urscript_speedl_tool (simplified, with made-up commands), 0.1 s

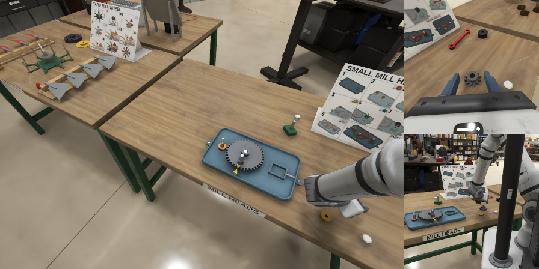R 479 594 257, 80 57 16, 19 0 -98, 57. Base. Head 65 49. Camera 669, 0 75 66, 100 0 0

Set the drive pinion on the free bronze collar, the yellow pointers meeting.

speedl(in_tool([-0.039, 0.007, 0.072, 0.00, 0.00, 0.00]), a=5)
rq_move(122)
set_base([0.000, 0.000, 0.00])
set_head([0.00, 0.00])
